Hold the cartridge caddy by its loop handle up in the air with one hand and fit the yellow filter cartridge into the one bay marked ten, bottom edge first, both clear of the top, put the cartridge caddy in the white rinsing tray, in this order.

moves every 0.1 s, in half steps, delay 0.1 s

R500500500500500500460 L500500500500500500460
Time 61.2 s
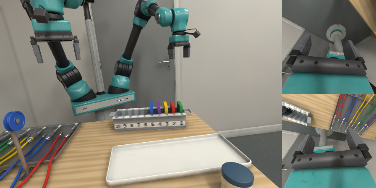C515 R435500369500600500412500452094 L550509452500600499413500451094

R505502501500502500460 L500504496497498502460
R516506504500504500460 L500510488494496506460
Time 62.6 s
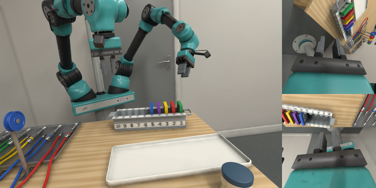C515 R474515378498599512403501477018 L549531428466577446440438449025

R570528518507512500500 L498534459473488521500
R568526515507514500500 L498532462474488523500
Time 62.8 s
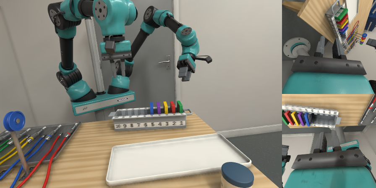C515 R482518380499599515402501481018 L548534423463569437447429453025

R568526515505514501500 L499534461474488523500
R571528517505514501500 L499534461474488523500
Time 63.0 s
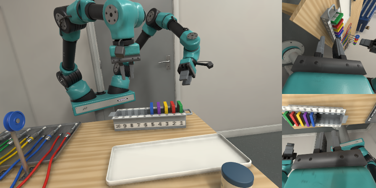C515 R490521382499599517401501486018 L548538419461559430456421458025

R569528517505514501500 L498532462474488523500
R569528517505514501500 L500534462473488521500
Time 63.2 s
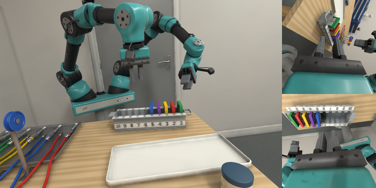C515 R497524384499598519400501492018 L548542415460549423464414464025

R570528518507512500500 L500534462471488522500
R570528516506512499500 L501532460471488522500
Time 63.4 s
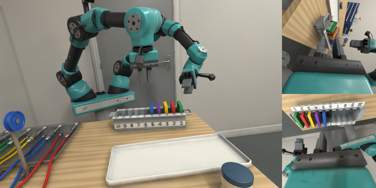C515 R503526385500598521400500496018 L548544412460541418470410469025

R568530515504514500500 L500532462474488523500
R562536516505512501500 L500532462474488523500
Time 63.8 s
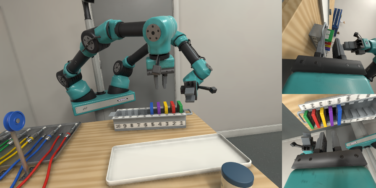C515 R518535389501597526400500505018 L549552402464515408490401488025

R514540503 L500522474479492515500
R504530500 L501518483486494511500
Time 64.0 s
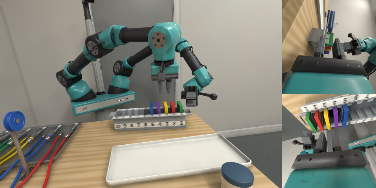C515 R520540389501597526400500506018 L549555399466505406497400496025

R500516500 L501510490491496508500
hold
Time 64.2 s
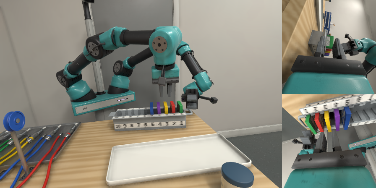C515 R520541389501597526400500506018 L549556398467501406499400499025

R500500500
hold
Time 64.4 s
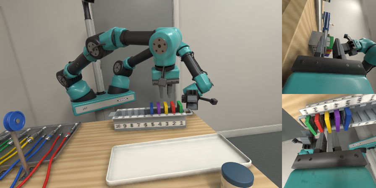C515 R520542389501597526400500506018 L549556398467500405500400500025

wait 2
R499510498 L495508484
R499522498500502500500 L489516471
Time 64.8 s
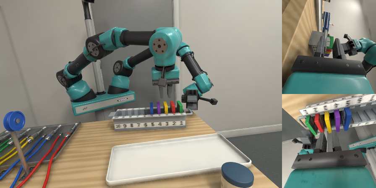C515 R520542389501597526400500506018 L549556397467500405500400500025

R499530498 L487516463
R499528498 L488510465
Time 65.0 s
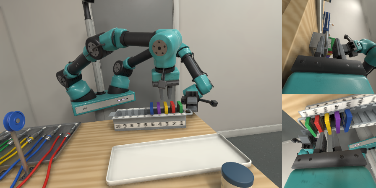C515 R519545389502597526400500507018 L548558394467500406500400500025

R499526498 L487506463
R500522500 L485500464
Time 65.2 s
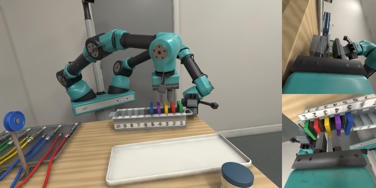C515 R519548389502597526400500507018 L546559390467500406500400500025

R501520502 L486500466
R500520500 L487502468
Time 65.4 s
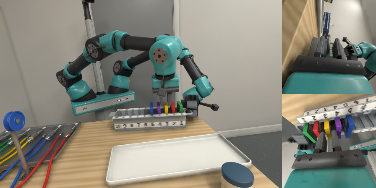C515 R519550389502597526400500507018 L545559386467500406500400500025

R500518500 L488500470
R500514500 L489500474
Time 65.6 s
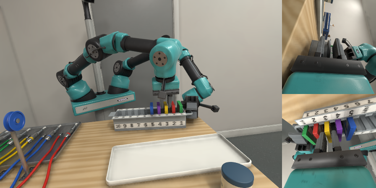C515 R519552389502597526400500507018 L544559383467500406500400500025

L495500484
R500502500
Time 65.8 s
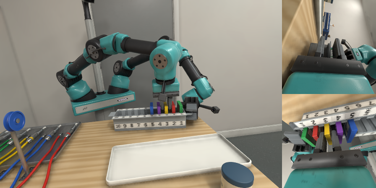C515 R519554389502597526400500507018 L543559380467500406500400500025

hold
hold
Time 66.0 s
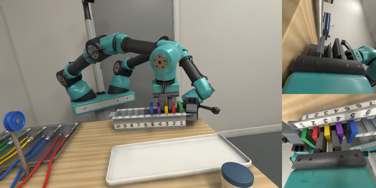C515 R519554389502597526400500507018 L542559379467500405500400500025

L498498501
L498498504
R498500501 L498500504500498500500
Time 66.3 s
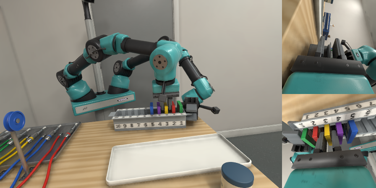C515 R519554389502597526400500507018 L542559380467500405500400500025

hold
hold
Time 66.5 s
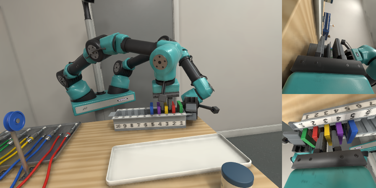C515 R519554389502597526400500507018 L542559380468500405500400500025

hold
R500500500500500500482 L499500498500500500474
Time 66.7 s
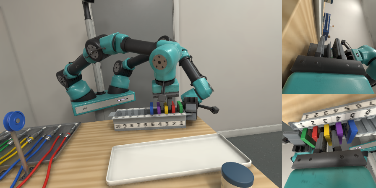C515 R519554389502597526400500507018 L542559380468500405500400500025

hold
hold
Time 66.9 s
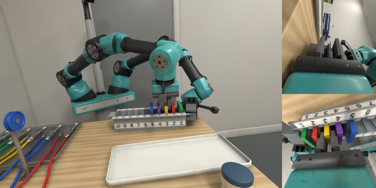C515 R519554389502597526400500507011 L542559380468500405500400500016

hold
hold
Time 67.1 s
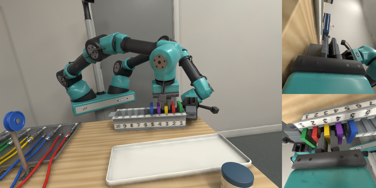C515 R519554389502597526400500507011 L542559380468500405500400500008

hold
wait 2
R500490500
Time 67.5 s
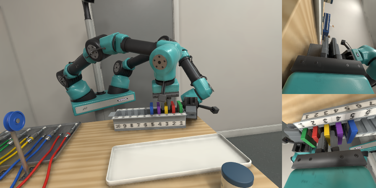C515 R519554389502597526400500507011 L542559380468500405500400500008

R500472500
R500454500
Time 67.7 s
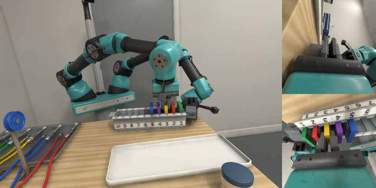C515 R519552389502597526400500507011 L542559380468500405500400500008

R500440500
R500426500 L500498500
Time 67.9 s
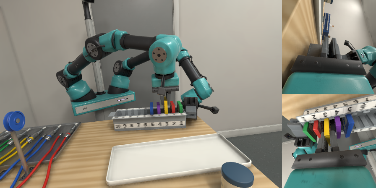C515 R519547389502597526400500507011 L542559380468500405500400500008

R500418500 L500492500
R493410500 L500482500
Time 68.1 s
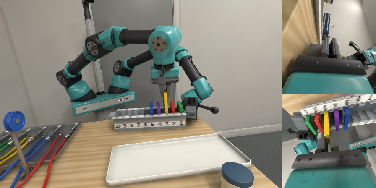C515 R519536389502597525400500507011 L542559380468500405500400500008

R482406502501500497500 L500470500
R466416502500500496500 L500466500
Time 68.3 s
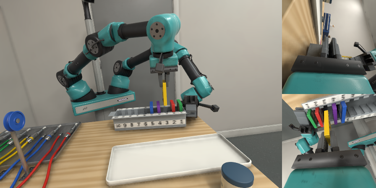C515 R517526389503597526400501507011 L542556380468500405499400500008

R448442503499500494500 L500464500
R436460506499500494500 L500464500
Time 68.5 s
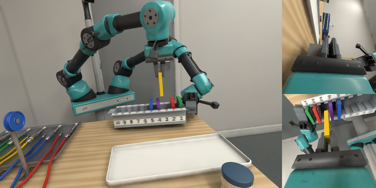C515 R514520389504597525400502507011 L542553380468500405499400500008

R425462508498500492500 L500462500500500504500
R411456508496500490500 L501454502
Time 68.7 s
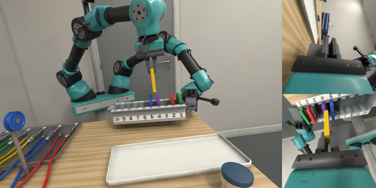C515 R504515390507597524400506507011 L542548380468500405499400500008

R404454507496500490500 L500450500
R403456510499500491500 L500450500
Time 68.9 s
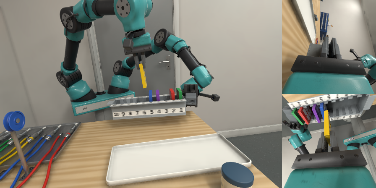C515 R496511391511597523401509507011 L542544380468500405500400500008

R407464510498500489500 L500456500
R413478506496500490500 L500460500
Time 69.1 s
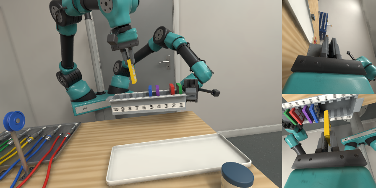C515 R483506392515596522401514507011 L542538380468500405500400500008

R426498505498500492500 L500470500
R437512504498500492500 L500478500
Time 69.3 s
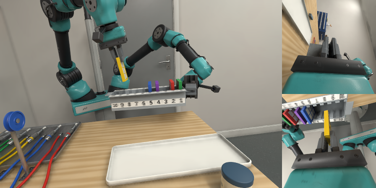C515 R475505393519596521402517507011 L542534380468500405500400500008

R450522502498500492500 L502488499
R464524503499500494500
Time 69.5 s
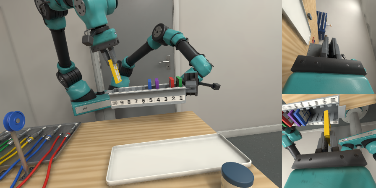C515 R469508393522596520402521507011 L542533380468500405500400500008

R478518502
R491506501499500498500
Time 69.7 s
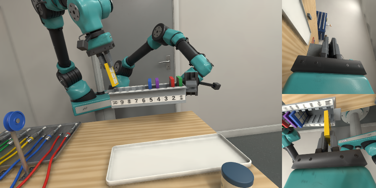C515 R466510393523595520403522507011 L542533380468500405500400500008

hold
hold
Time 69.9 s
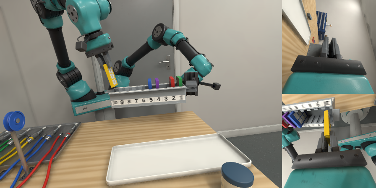C515 R466510393523595519403522507011 L542533380468500405500400500008

R500502500
R501510502
R501518502500502500500
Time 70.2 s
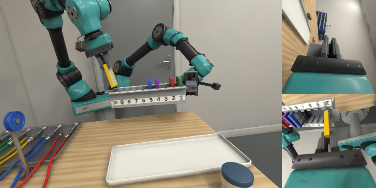C515 R466510393523595519403522507011 L542533380468500405500400500008

R502516499
R500510500
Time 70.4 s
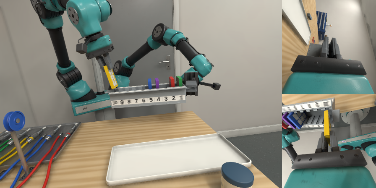C515 R466513393523595519403522507011 L542533380468500405500400500008

R500508500
R500506500
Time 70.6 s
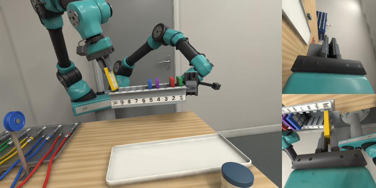C515 R467514394523595519403522507011 L542533380468500405500400500008

R501504502
R500500504
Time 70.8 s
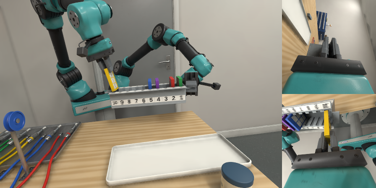C515 R467514393523595519403522507011 L542533380468500405500400500008

R500500500504498500500
R500502496509496499500
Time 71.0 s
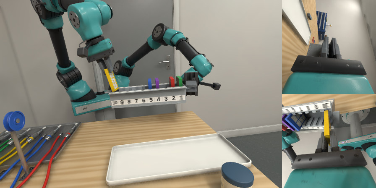C515 R467514394523595519403522507011 L542533380468500405500400500008

R499504494508498502500
R501502497503500505500
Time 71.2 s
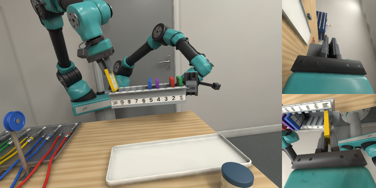C515 R467515393523594523403522507011 L542533380468500405500400500008

R506500499501500513500
R512500497503500520500
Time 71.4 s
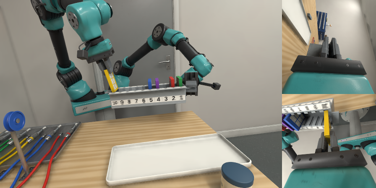C515 R467515393521595524402519507011 L542533380468500405500400500008

R513504499501500521500
R513506499500500519500
